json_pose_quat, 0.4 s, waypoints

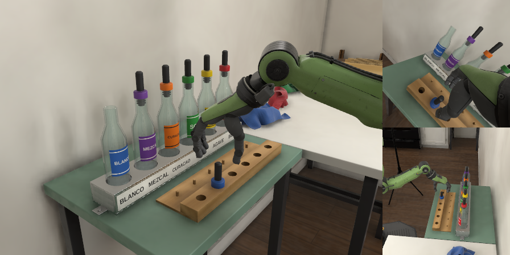R 454 -201 924, 0 0 -100, 99 -15 0, 64, tips 15 7 124, 22 87 126, 4 86 125, -13 87 122. Base. Camera 330 396 1237, 27 -88 -38, -96 -29 -1
{"arm": {"position": [0.454, -0.201, 0.924], "rotation": [0.000, 0.759, 0.651, 0.000], "gripper": 0.064, "thumb": [0.015, 0.007, 0.124], "index": [0.022, 0.087, 0.126], "middle": [0.004, 0.086, 0.125], "ring": [-0.013, 0.087, 0.122]}, "base": [0.000, 0.000, 0.000]}

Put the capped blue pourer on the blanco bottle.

{"arm": {"position": [0.454, -0.200, 0.895], "rotation": [0.002, 0.761, 0.649, 0.000], "gripper": 0.038, "thumb": [0.015, 0.021, 0.124], "index": [0.021, 0.074, 0.126], "middle": [0.004, 0.072, 0.126], "ring": [-0.013, 0.073, 0.122]}, "base": [0.000, 0.000, 0.001]}
